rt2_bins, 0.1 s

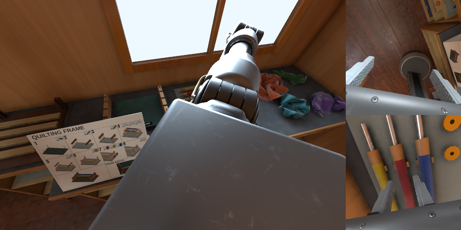R 130 -888 58, 9 -11 -99, -64 76 -14, 38. L 538 332 417, 0 0 -100, 0 -100 0, 110. Base. Head -64 53. Camera 82 -67 700, 26 -55 -80, -90 -44 0

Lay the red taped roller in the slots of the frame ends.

0 129 129 125 128 128 128 167 128 128 128 128 128 128 0 128 128 128 128 128
